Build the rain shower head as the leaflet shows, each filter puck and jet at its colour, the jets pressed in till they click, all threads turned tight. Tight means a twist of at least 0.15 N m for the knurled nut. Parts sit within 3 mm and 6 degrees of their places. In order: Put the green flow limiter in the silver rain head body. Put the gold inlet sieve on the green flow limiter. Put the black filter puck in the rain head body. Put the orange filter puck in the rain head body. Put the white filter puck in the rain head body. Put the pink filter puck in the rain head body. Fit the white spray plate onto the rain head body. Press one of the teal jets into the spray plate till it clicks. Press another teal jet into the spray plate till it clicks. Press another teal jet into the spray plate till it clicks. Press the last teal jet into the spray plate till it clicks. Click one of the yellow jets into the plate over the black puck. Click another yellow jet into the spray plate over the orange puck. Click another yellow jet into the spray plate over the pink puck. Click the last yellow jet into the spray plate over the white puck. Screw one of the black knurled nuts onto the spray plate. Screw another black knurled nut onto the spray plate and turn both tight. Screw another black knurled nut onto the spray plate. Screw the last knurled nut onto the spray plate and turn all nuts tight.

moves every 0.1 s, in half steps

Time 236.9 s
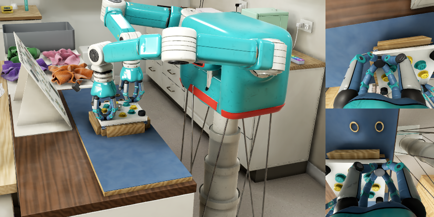C522 R476638614500600500586500449017t500484621i515500621m500515621r485500621e453570681 L456640573500600500421500562017t500515621i515500621m500484621r484500621e514567533

R502494502500604502500t500525483i465500472m500465471r534500472 L500492498500600502500t500477484i466500473m500533474
R502494502500604500500 L500492498500600502500m500534473r534500473
R502494502500602500500i466500472e503488495 L500490498498598502500t500476483i466500472m500534472r534500472
R502494502502604500500t500524483i466500473r534500473 L500490498500600502500
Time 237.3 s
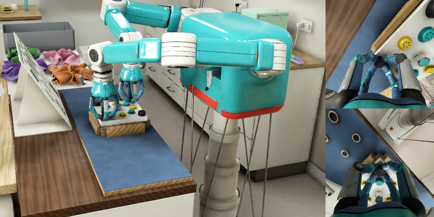C522 R476638614500600499527500404017t500485621i515500621m500515621r485500621e454568681 L456640573500600500484500599017t500515621i515500621m500484621r484500621e514570532

R502494502500604502500 L500492498500600502500
R502494502500604502500m500466472r533500473 L499490496500600502500
R502494502500604500500e504486497 L499490496500600502500
R504494501500602500500 L499490496500598502500
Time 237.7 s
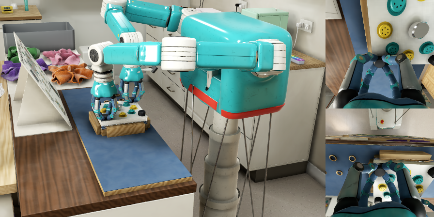C522 R476638614500600500452499412017t500485621i515500621m500515621r485500621e454566681 L456640573500600500554500584017t500515621i515500621m500485621r485500621e514572531

R504494501500604500500 L499490496500600502500
R502494502500604500500 L497490496500600502500
R502494500500604500500 L497490496498600502500
R502494500502604500500e503486495 L497490496498600502500e500498500
